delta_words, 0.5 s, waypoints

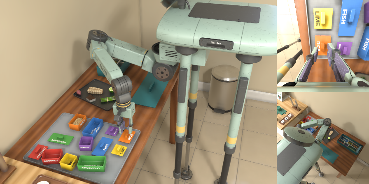R -100 901 932, 0 100 0, -93 0 36, 28. Base. Camera 961, -3 60 80, 100 5 0

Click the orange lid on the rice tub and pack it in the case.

R down 28 away 1 tipaway 0 B500500500
